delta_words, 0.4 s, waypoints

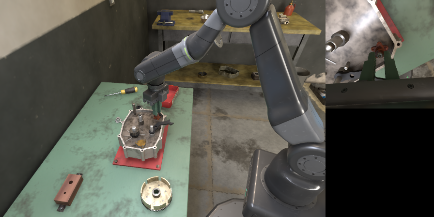R -33 550 649, 0 100 0, 62 0 78, 14. Camera 676, -1 64 77, 100 1 0

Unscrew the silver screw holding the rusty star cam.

R down 2 away 1 cw 22
